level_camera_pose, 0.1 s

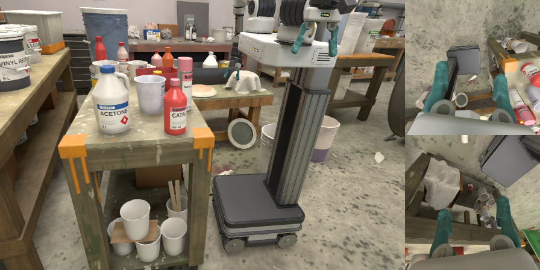R 202 373 1514, -15 95 -28, 85 -2 -52, 72. L 274 75 616, 0 100 0, -98 0 21, 72. Camera 1190, 2 46 89, 100 -5 0
R550593629485595472585498448072 L568519404500600500402500521072

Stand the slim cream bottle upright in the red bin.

R556596631481595476576499435072
